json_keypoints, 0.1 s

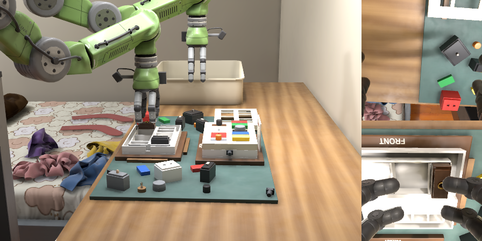R 341 105 70, 0 0 -100, 1 100 0, 43, tips 18 -30 131, 18 29 131, -18 29 131, -18 -29 131. L 472 382 149, 0 0 -100, 0 -100 0, 126, tips 18 74 147, 18 -74 147, -18 -74 147, -18 74 147. Base. Camera 495 -1186 430, -5 96 -27, 100 5 -2
{"right": {"points": [340.9, 104.7, 190.0, 340.8, 73.7, 69.8, 341.3, 136.8, 70.1], "thumb": [18.4, -29.9, 130.9], "index": [18.4, 29.2, 130.9], "middle": [-18.4, 29.3, 131.0], "ring": [-18.4, -28.7, 130.6]}, "left": {"points": [472.1, 381.8, 269.1, 471.6, 308.8, 149.1, 471.6, 454.9, 149.1], "thumb": [18.4, 74.0, 146.6], "index": [18.4, -74.1, 146.5], "middle": [-18.4, -74.1, 146.5], "ring": [-18.4, 74.1, 146.5]}, "base": [0.0, 0.0, 0.000]}

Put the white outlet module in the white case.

{"right": {"points": [355.9, 48.7, 190.6, 359.3, 15.6, 70.5, 352.5, 82.7, 70.8], "thumb": [18.4, -31.9, 130.5], "index": [18.4, 31.9, 130.8], "middle": [-18.4, 32.0, 130.9], "ring": [-18.4, -31.5, 130.8]}, "left": {"points": [472.0, 380.9, 269.5, 471.5, 308.1, 149.4, 471.6, 454.2, 149.6]}, "base": [-0.1, 0.0, 0.000]}
